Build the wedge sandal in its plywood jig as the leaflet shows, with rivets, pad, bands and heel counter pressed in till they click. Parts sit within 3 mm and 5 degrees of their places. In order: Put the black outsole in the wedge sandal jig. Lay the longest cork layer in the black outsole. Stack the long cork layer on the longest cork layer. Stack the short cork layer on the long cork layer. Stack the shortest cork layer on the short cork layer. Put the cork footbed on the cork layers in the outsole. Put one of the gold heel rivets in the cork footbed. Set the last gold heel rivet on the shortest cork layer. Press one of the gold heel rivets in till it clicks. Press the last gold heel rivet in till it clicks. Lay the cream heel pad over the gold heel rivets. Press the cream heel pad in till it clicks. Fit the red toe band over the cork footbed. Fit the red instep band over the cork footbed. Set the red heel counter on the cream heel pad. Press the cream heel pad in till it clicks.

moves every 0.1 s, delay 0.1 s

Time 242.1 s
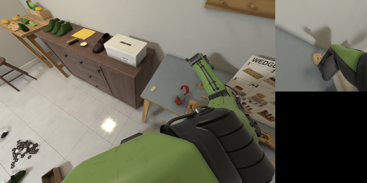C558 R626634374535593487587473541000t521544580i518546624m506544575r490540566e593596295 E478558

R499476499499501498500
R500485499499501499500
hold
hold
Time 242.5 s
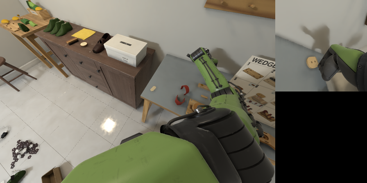C558 R626626374537592486587471540000t521544580i518546624m506544575r490540566e594593296 E478558

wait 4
R506504504500498500500
R513510509500496501500
R519517512499494501500
R521521513499492501500
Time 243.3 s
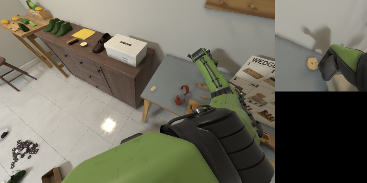C558 R629628375537592487586471542000t521544580i518546624m506544575r490540566e594593296 E478558

R515519508500494501500
R506515503500496500500
R500510500500497500500
R499506500
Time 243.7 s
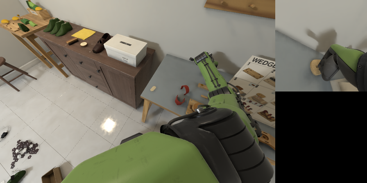C558 R635636379537592489582473550000t521544580i518546624m506544575r490540566e592594297 E478558

hold
R500501500
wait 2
Ri500503501
R499501500499499500500
R493501503499498500500i499503501
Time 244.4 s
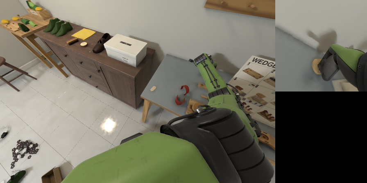C558 R635637379537592490582473551000t521544580i518546624m506544575r490540566e592594297 E478558

R486500506499496501500i499504501
R479500509498494502500
R475501511497492502500
R474501512498491502500i499504501
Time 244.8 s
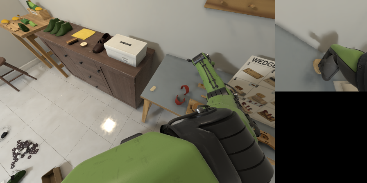C558 R631637381537592490580474555000t521544580i517548624m506544575r490540566e591595297 E478558

R474501512498491502500
R474501512498492502500
R473501513498492502500
R473501513497491502500
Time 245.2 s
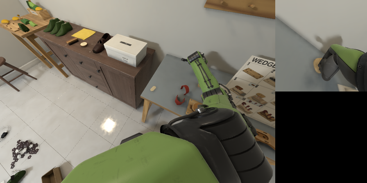C558 R620637386535593491572479566000t521544580i517549625m506544575r490540566e587598299 E478558

R473501512497491502500
R474501512498492502500
R475500512498492502500
R478500510498493502500
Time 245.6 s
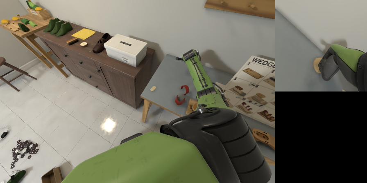C558 R607637391533594492563484576000t521544580i517549625m506544575r490540566e582601302 E478558

R483500508499495501500
R491501505500497501500
R497501502
hold
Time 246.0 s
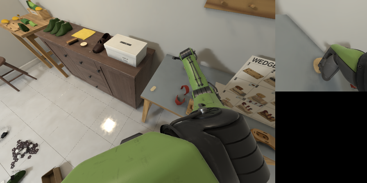C558 R600637394532595493557487581000t521544580i517549625m506544575r490540566e579602304 E478558

hold
R499489500500501499500
R499477500i499504501
R500472500500501498500i500502501
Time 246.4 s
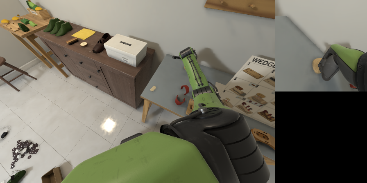C558 R600634394532594493557486581000t521544580i517548625m506544575r490540566e579601304 E478558

R500476499i500501500
R500485499i500499500
hold
R500499500500500500500
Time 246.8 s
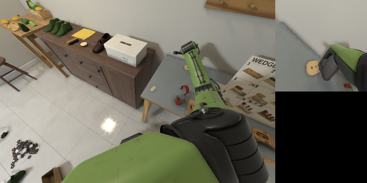C558 R600626394534594493558485580000t521544580i517549625m506544575r490540566e580599306 E478558

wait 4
Rt500500502i500503501
Rt499498518i498517504
Rt496481538i497537504
Rt495458539i498547499
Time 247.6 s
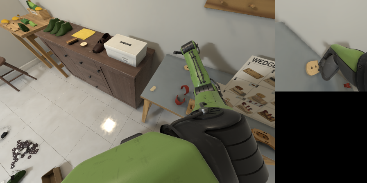C558 R600626394534594493558485580000t521544593i516560628m506544575r490540566e580599306 E478558

Rt495449522i500539495
Rt498464505
Rt500483498
Rt500494498
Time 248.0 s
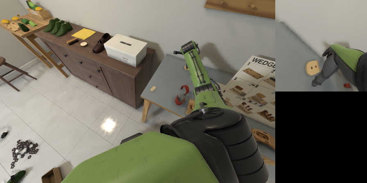C558 R600626394534594493558485580068t515492624i515605624m506544575r490540566e580599306 E478558

hold
hold
hold
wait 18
R501494505505496498500t500515502i500487502
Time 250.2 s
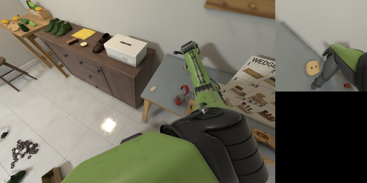C558 R600626394534594493558485580072t515488623i515606624m506544575r490540566e580599306 E478558

R501486511511492496500t500518502i500483502
R498479516516487494500t500516501i500485501
R494475519519483494500t500512500i500489500
R487473519519481494500t500506500i500490500
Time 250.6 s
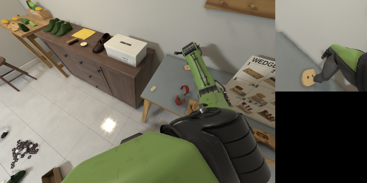C558 R600619401540591514544467584045t515506625i515588626m506544575r490540566e584598302 E478558

R479472516518479495500t500506500i500496500
R472473512517478496500t500500499i500501500
R466475508515477497500t501512499i501490499m500500498r500500499
R460478503513476498500t500501500i500497500m500500499
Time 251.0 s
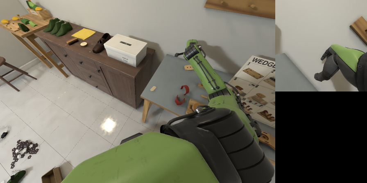C558 R590607408536580549515443581036t515512624i515582626m506544574r490540566e593595296 E478558

R455480498512475499500t501513499i501487498m500500499
R452483492510474500500t499497500i499503500m500500501
R449486488508474500500r500500501
R449490483506475501500
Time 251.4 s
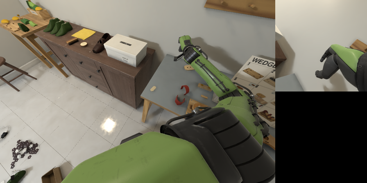C558 R570598407514569571485431571025t515519624i515575625m506544574r490540566e599589291 E478558

R452493480505476501500
R461495481503480501500i500501500
R472497484502485501500
R485499491500492501500
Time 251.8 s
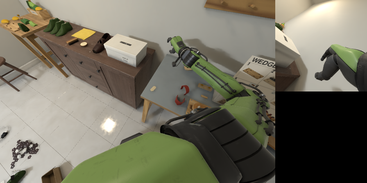C558 R550595400490564576465426558032t515515624i515579625m506544574r490540566e603585288 E478558

R495500497500497501500
hold
hold
hold
hold
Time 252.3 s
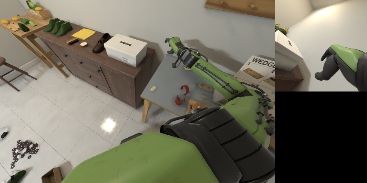C558 R547595398486564575463426556032t515515624i515579625m506544574r490540566e604584287 E478558

hold
R501500500
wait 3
R500498500
R500492500e500492500
